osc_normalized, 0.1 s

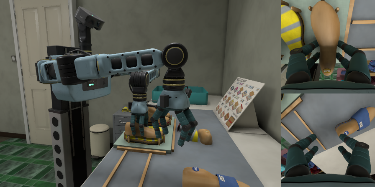R 630 -251 163, 1 0 -100, 97 -25 1, 56, tips 19 -36 131, 19 36 131, -19 36 131, -19 -36 131. L 429 -80 80, 0 0 -100, 24 -97 0, 40, tips 19 28 131, 19 -29 131, -19 -28 131, -19 27 131. Base. Camera 774 -707 366, -47 87 -17, 88 48 0

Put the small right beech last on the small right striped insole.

[0.000, 0.000, 0.000, 0.000, 0.000, 0.000, 0.00, 0.000, 0.000, 0.000, 0.000, 0.000, 0.000, 0.000, 0.000, 0.000, 0.000, 0.000, 0.000, -0.001, 0.004, -0.007, 0.000, 0.000, 0.000, 0.54, 0.000, 0.000, 0.000, 0.000, 0.000, 0.000, 0.000, 0.000, 0.000, 0.000, 0.000, 0.000, 0.000, 0.000, 0.000]
